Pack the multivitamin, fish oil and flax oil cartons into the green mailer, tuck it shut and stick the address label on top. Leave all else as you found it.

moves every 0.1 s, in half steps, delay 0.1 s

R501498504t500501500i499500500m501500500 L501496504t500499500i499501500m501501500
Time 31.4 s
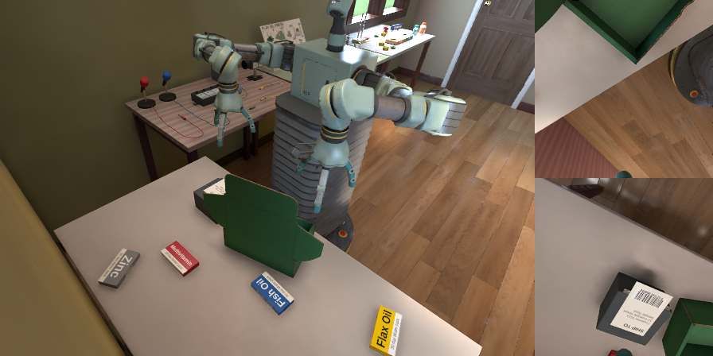C540 R474637478500600500567500426142t500418647i571541647m429541647e448586543 L542626395500600500433500574142t500582647i571459647m429459647e609580414

R492500512500496500500t500509500i492496500m508496500 L498502511500498500500t500491500i492505500m508505500
R479502525500488500500t500512500i490494500m510494500 L493510526500496500500t500488500i490506500m510506500
R456504547500478500500t500511500i491494500m509494500 L487526550500492500500t500489500i490505500m510505500
R434508570500466500500t500507499i491495499m509495499 L480540576500488500500t500492500i490505500m509505500
R417510585500456500500t500506500i492495500m508495500 L478552594500484500500t500494500i491505500m508505500
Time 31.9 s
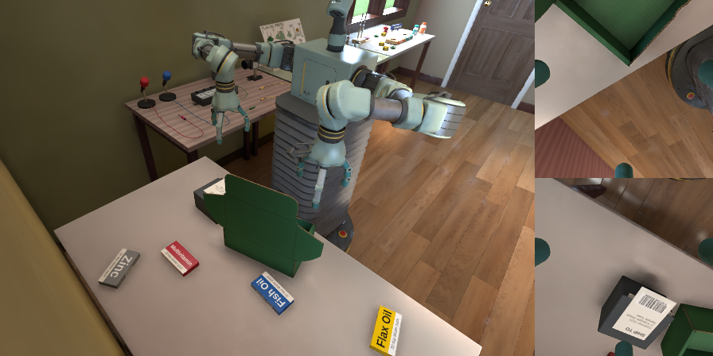C540 R468638484500600500574500433119t500432647i558534647m442534647e445586550 L540630401500600500430500571119t500568647i558466647m442466647e608583413

R410512591500452500500t500505500i497498500m503498500 L475556603500482500500t500495500i497502500m503502500
R409512594500450500500t500504500 L475558603500482500500t500495500i497502500m503502500
R409514594500450500500t500505501i486492500m514492500 L475558603500482500500t500495501i487508500m513507500
R409514594500450500500t500499500i498499500m502499500 L475558603500482500500t500501500i499501500m502501500
R407514595500450500500t500504500i494497500m506497500 L473558604500482500500t500498500i496502500m504502500
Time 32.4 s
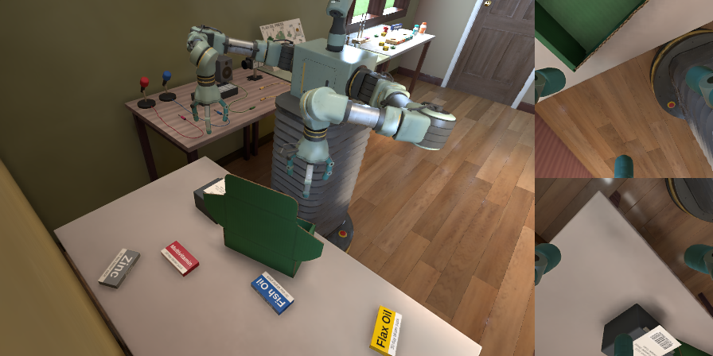C540 R450641502500600500593500463098t500439647i547527647m453527647e440586572 L535642421500600500422501562097t500561648i547473647m453473647e604591412

R407512595500450500500t500501499i505503499m495503499 L473558604500482500500t500499499i505497499m495497499
R407514595500450500500 L473560604501482502500
R409514594500450500500 L477552592501484502500i504498500m497498500
R409512594500450500500 L483542573503486501500i502499500
R411512593501450502500 L490526548
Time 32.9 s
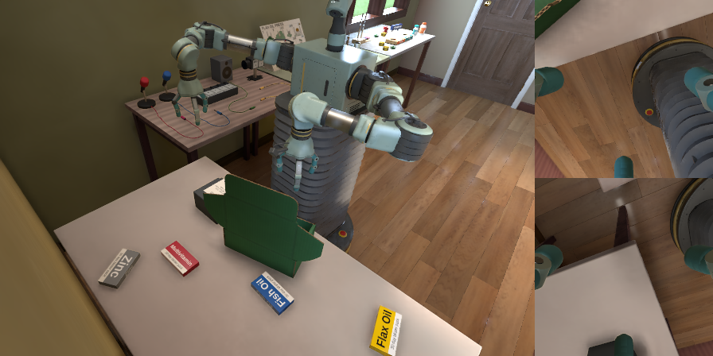C540 R430644521501600500600499497104t500440646i552530646m448530646e439587592 L529654441500600499415500552104t500560647i552470647m448470647e593599411

R411512593501450502500
R420512583501456502500 L500504511500498500500
R435508567500464500500
R459504543500476500500
R479500523
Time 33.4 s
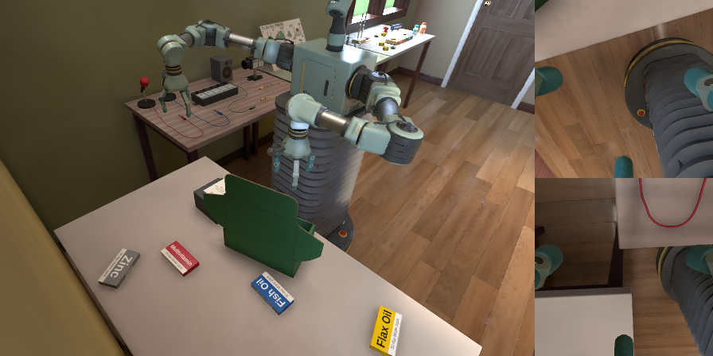C540 R415647537501600500597499526104t500440646i552530646m448530646e441589603 L529655444500600500414500550104t500560647i552470647m448470647e591601411

R495498508
hold
hold
hold
hold
R504496500 L504496500
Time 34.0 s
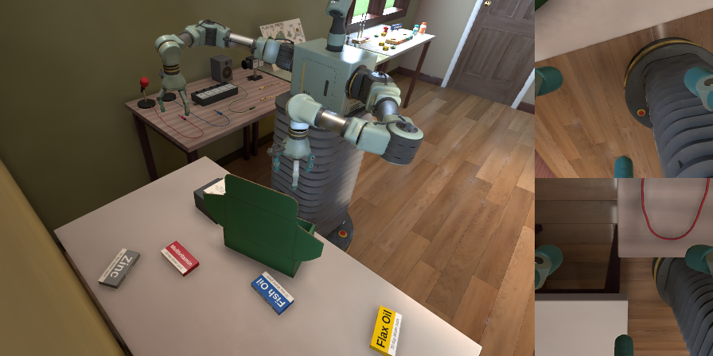C540 R414647538501600500596499528104t500440646i552530646m448530646e441589604 L529656444500600500414500550104t500560647i552470647m448470647e590601411

R504494500
hold
R504494500
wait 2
B501502500
B503507500
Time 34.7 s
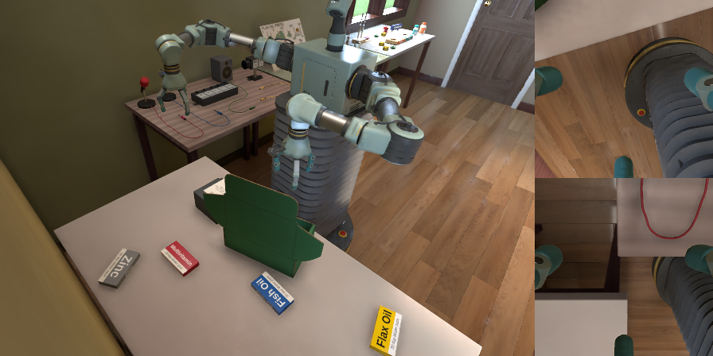C540 R414646538501600500596499528104t500440646i552530646m448530646e441588603 L529655444500600500414500550104t500560647i552470647m448470647e591600411

B505515501
B508524502
B511533502
B514541502
B516547503
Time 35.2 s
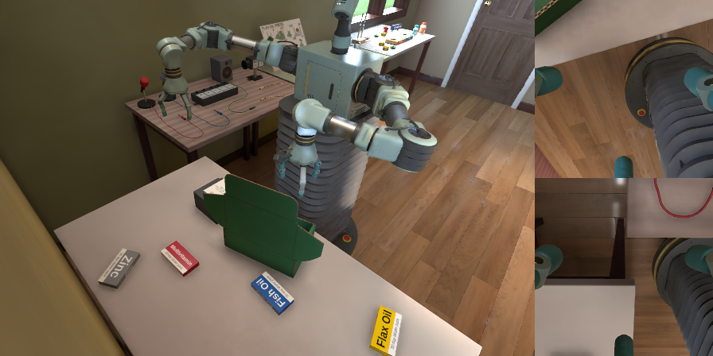C540 R420646524501600500596499528104t500440646i552530646m448530646e447588589 L535655431500600500413500550104t500560647i552470647m448470647e598601398

B518553503
B520558503
B521562503
B522565504
B523568504
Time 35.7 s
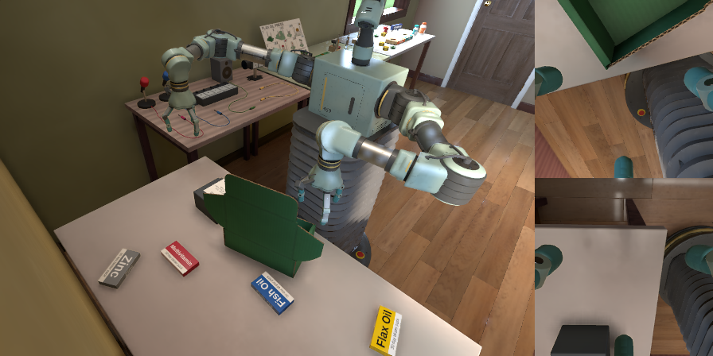C540 R433647493501600500596499530104t500440646i552530646m448530646e459588558 L549655400500600500413500549104t500560647i552470647m448470647e612601369

B523569504
B523569504
B523568504
B523566504
B521563504
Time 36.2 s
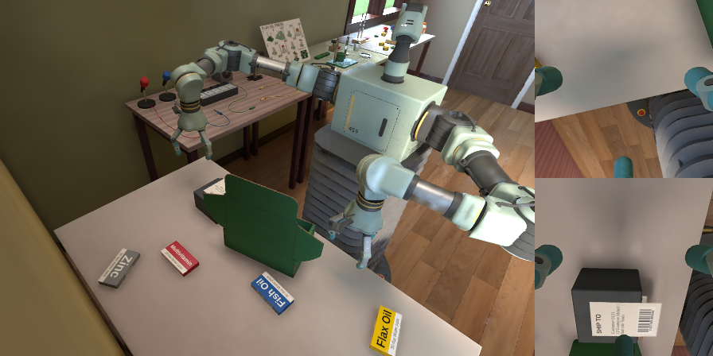C540 R449646456501600500595499531104t500440646i552530646m448530646e474588522 L567655365500600500412500548104t500560647i552470647m448470647e630600335

B520558503
L501496504 B518553503
B516548503
B514541503
B512534502
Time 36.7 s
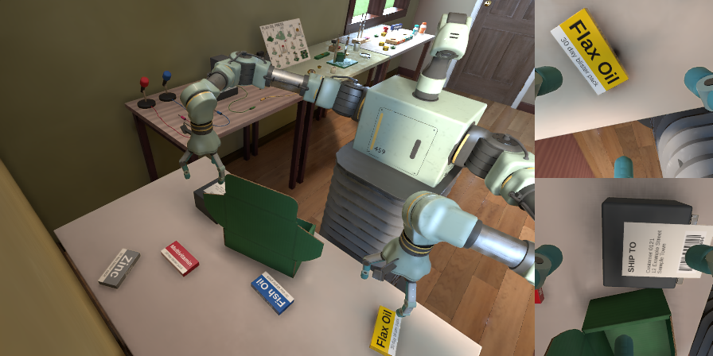C540 R462646428500600500595499532104t500440646i552530646m448530646e486588495 L581655339500600500412500547104t500560647i552470647m448470647e644600309

B509526501
B506518501
B503509501
hold
hold
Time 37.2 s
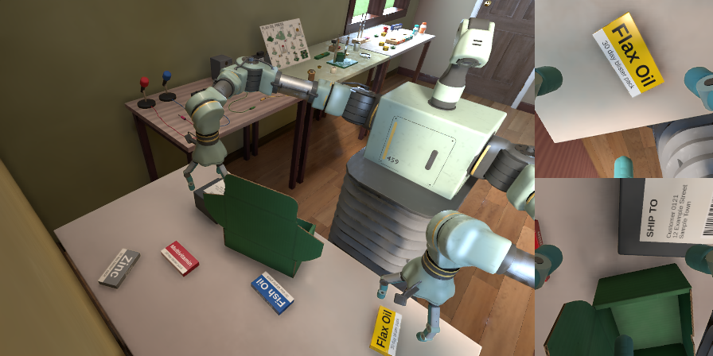C540 R466646419501600500595499532104t500440646i552530646m448530646e490588487 L585655331500600500411500546104t500560647i552470647m448470647e648600301

hold
hold
hold
hold
hold
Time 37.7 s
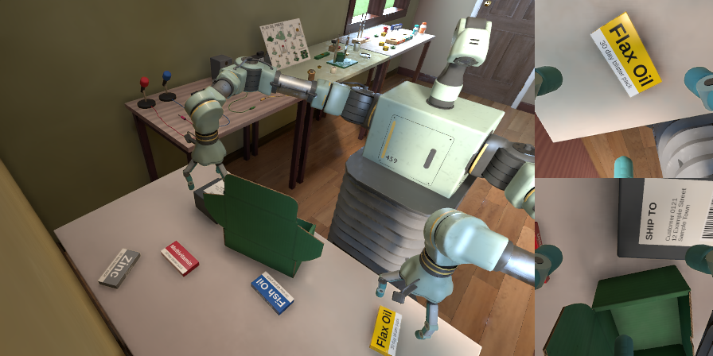C540 R466646420501600500595499532104t500440646i552530646m448530646e490588486 L585655331500600500411500546104t500560647i552470647m448470647e648600301

hold
R498500501500498500500 L503502501
R474514495500488500500 L503522501
R445532489500476500500 L502546499
R412550488500464500500 L501574497
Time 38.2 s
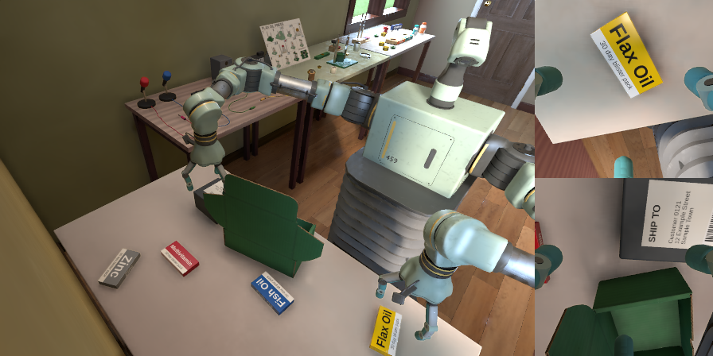C540 R462648419501600500593499537104t500440646i552530646m448530646e489589484 L585658331500600500411500546104t500560647i552470647m448470647e648602301

R393562489501458502500 L500588496
R390568475499458503500 L503590497
R402568460499462503500 L504578499
R435548463499474503500 L504552499
R468526478
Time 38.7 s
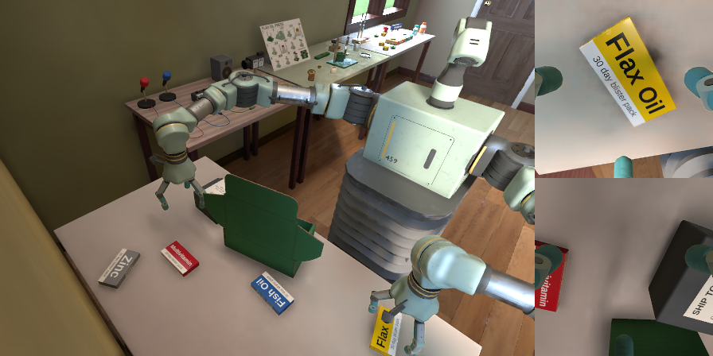C540 R442662414501600500579499561104t500440646i552530646m448530646e487596467 L585675331501600500411501546104t500560647i552470647m448470647e649612302

hold
hold
hold
hold
R499508475500496500500 L502516499t500491500i493504500m507504500
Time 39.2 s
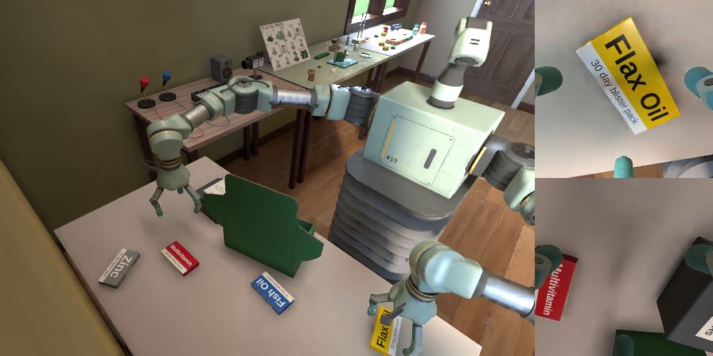C540 R440663413500600500578500562104t500440646i552530646m448530646e487597465 L585676331500600500411500546104t500560647i552470647m448470647e649613302

R498518449500492500500 L502532499t500487500i490506500m510506500
R503530422500488500500 L503546501i490506500m510506500
R512538408500486500500 L502548499i490506500m510506500
R525540401501484502500 L503540501t500498500i490506500m510506500
R536542403501484502500 L503530501t500492500i490506500m510506500
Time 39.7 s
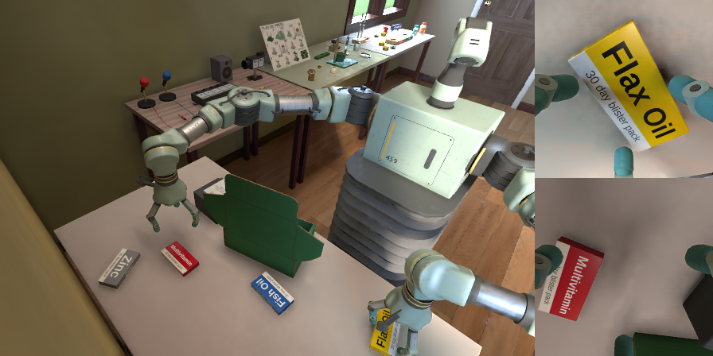C540 R441669398501600500573499568104t500440646i552530646m448530646e489601449 L585684330501600500411500546074t500547647i538478647m462478647e649618302

R538538413499486503500 Lt500499500i490506500m511506500
R533532428498488501500 Lt500498500i499502500m501502500
R523522453 Lt500494499i496505498m504505498
R512510476 Lt500489498i492507497m507507497
R506502493 Lt500488498i491508497m509509497
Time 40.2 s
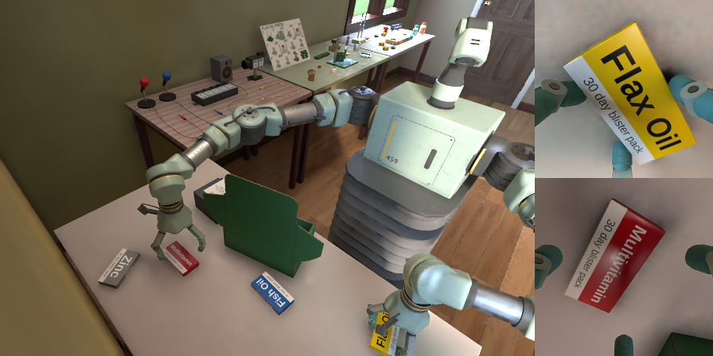C540 R446676384500600500568500574104t500440646i552530646m448530646e493606436 L585686330500600500411500546066t500546646i533479646m467479646e649619303

Lt500487498i490509497m510509497
Lm509510497
L501496504
L500470506500494500500i491510498
L496440517500486500500
L488414537500472500500
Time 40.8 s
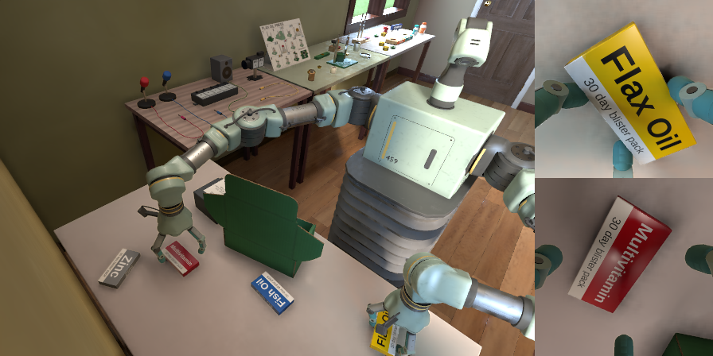C540 R446676384500600500568500574104t500440646i552530646m448530646e493606436 L585683331500600500410500544065t500546646i532480646m468480646e648617302

L479408559500462500500
L471416581500454500500i493510497
L465430594500452500500
L460444603500452500500m508509497
L455454607500452500500
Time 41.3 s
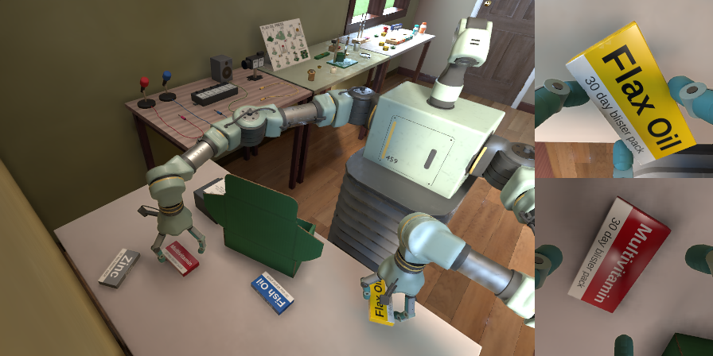C540 R446676384500600500568500574104t500440646i552530646m448530646e493606436 L579667346500600500401500515064t500546646i532482646m468481646e634612304

L450462611500450500500m507509498
L445468610500450500500
L440476608500450500500e377522559
L435480606500452500500e380518567
L429484601502452499500e385520575
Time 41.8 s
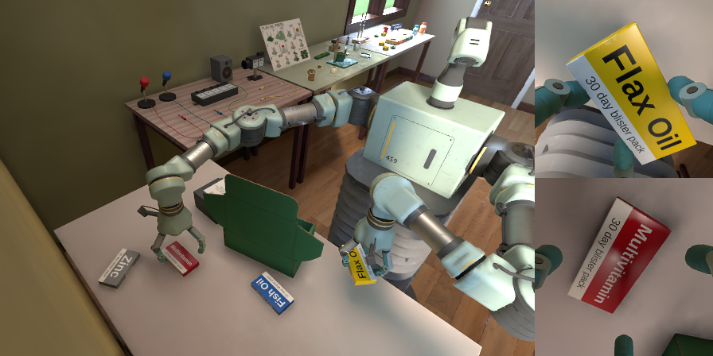C540 R446676384500600500568500574104t500440646i552530646m448530646e493606436 L567661368500600499402500480064t500546646i532482646m468482646e609614314

L423486597500452500500
L415490592501450502500
L408494586501450502500i493509498m506509498
L400496576501450502500e418492582
L395496567501452502500
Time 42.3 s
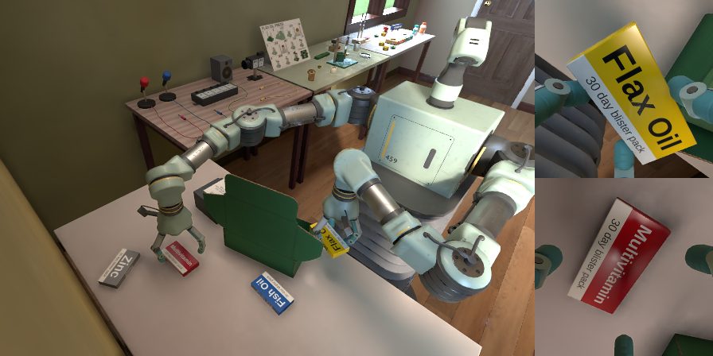C540 R446676384500600500568500574104t500440646i552530646m448530646e493606436 L549660387501600500415501448064t500546646i532482646m468482646e588616331

L388496555501452502500
L385498546501452502500e437480583
L381498536501452502500
L382498532501452502500
L390500533501454502500e448476594
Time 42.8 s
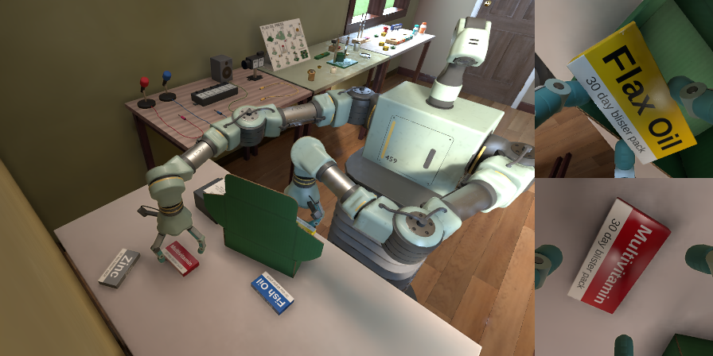C540 R446676384500600500568500574104t500440646i552530646m448530646e493606436 L524660397501600500437501422064t500546646i532482646m468482646e575611349

L406502533499460503500i495509498
L439502525499472503500
L470500516
hold
hold
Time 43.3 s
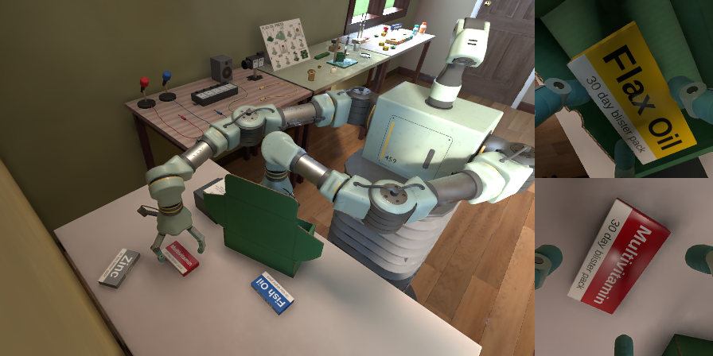C540 R446676384500600500568500574104t500440646i552530646m448530646e493606436 L511661402500600500453500412064t500546646i532483646m468482646e569609361

hold
hold
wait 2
R506496504
hold
hold
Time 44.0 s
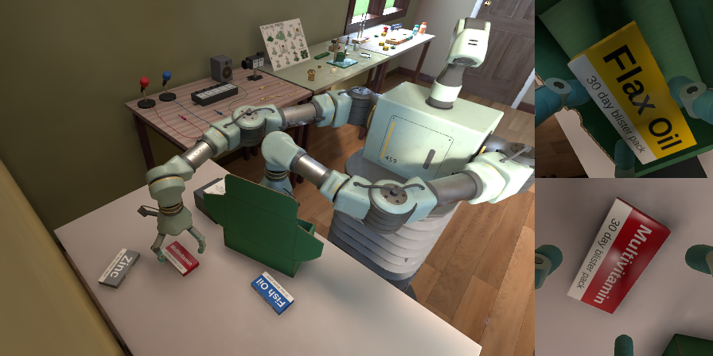C540 R446676384500600500568500574104t500440646i552530646m448530646e493606437 L511661402500600500453500412064t500546646i532483646m468482646e569609361

hold
R507514502t500507500i496497500m504497500 L513520495
R507532502t500514500i489494500m511493500 L520546490
R507546502i489494500m511494500 L520570490
R507548502i489494500m511494500 L513580495
R507540502i489494500m511494500 L507582497
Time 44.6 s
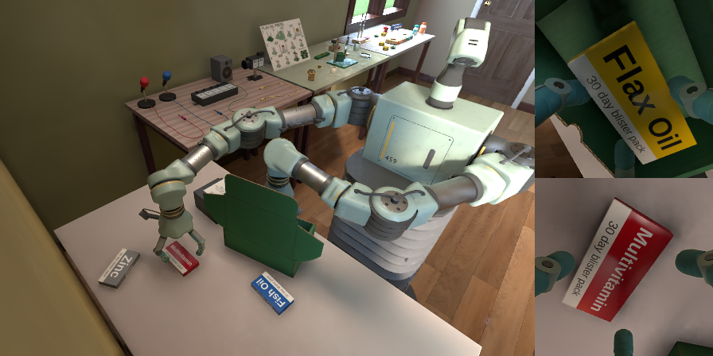C540 R446681384500600500568500574081t500453646i542525646m458524646e493610435 L513668400500600500453500412064t500546646i532483646m468482646e571616359

R506528504t500506500i490494500m510494500 L504580500
Rt500501500i490494500m510494500 L504564500e504538509
Ri500499500m503497500 L503546501e501520508
Rt500505499i498497499m503497499 L502524499
Rt500511499i494494498m506494498 L502510499500500500500
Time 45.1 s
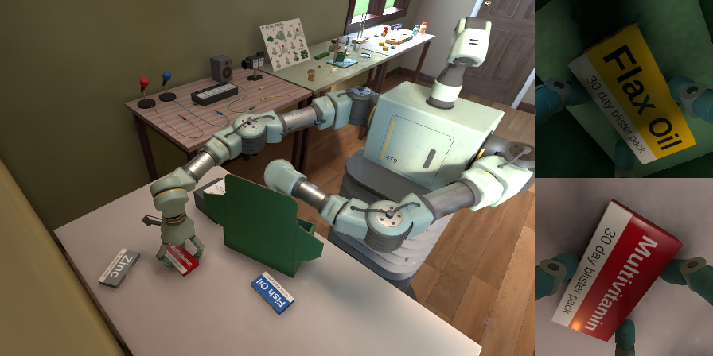C540 R446686384500600500568500574069t500452646i534521647m466521647e494612435 L514683400500600500453500412064t500546646i533483646m468482646e572623360

Rt500512498i490492497m509492497
hold
Rt500512498i490491497m510491497
Ri491491498
Rm509491498
L503498501t500491499i495506499m504506499
L503504501t500497500i498502500m501502500
R505494502t500511499i493491498m508491498 L503510501t500501500i501500500m499500500
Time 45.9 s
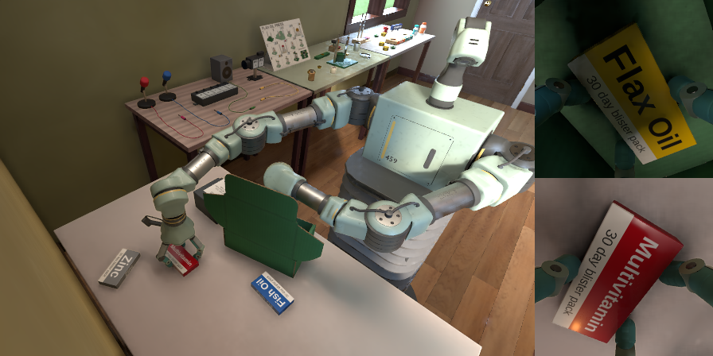C540 R446686384500600499568500574064t500455646i531520646m468520646e494612435 L514684400500600500453500412065t500546647i533482647m468482646e572623360

R498470507 L503510501t500502500i502499500m498499500
R490440519500498500500 L502506499t500503500i503499500m497498500
R474414544500494500500i494492498m506492498 Lt500503500i504498500m496498500
R468406574500492500500 L504492500t500511500i516491500m486492500
R474414602500490500500t500511498m506492498 L504464500t500514500i518489500m483490500
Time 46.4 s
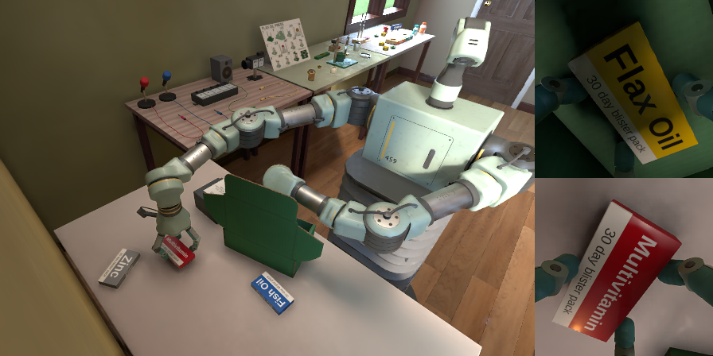C540 R442676390500600500566500575064t500454647i532519646m468519646e492606440 L514685400500600500453500412079t500553647i539479647m461478647e572624360

R493424618500490500500 L504428500t500508500i513491500
R519436625500490500500 L510394503500502500500t500501500
R547446624500492500500m505492498 L521374505
R573456616500492500500 L541368506502504499500t500499500m499499500
R594466603502492499500 L560370505502506499500
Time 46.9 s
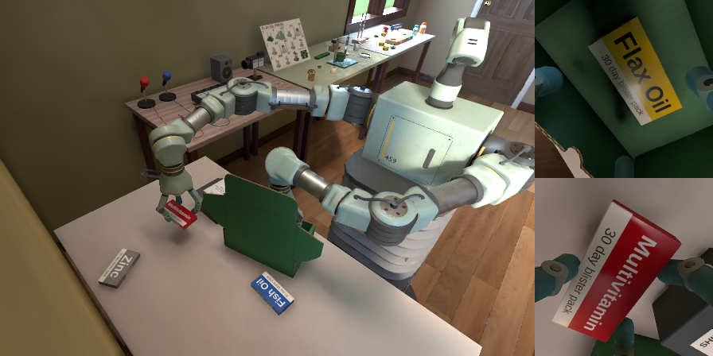C540 R445663414500600499561501579064t500454646i532519646m468518646e487595471 L516666401500600500452500412104t500560647i552470647m448471647e571611357

R615474583502490499500i491495498m509495498 L575376500501508497500
R628480563502490499500 L584382490501508497500
R638484538502490499500 L589390475501506497500e533438445
R642488515501492497500i493494498m508492498 L589396458501506497500e543440437
R643492487499492498500 L583404437501508497500e552446429
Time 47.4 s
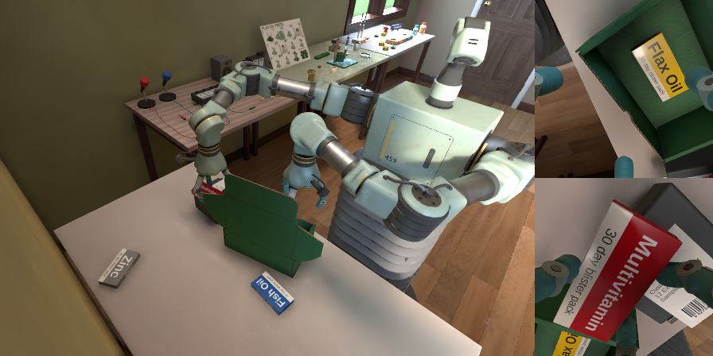C540 R470660426499600500556500583062t500455646i530519646m470520646e491594493 L532643398501600501448501415104t500560647i552470647m448470647e577596345

R638494463499492498500 L573412417501508497500
R632496442499490498500 L557424397501508497500
R623498424502490499500i494493498m507492498 L541438382501508497500
R614500412502492499500 L522454370502508499500
R608502406500492500500 L504470364502508499500
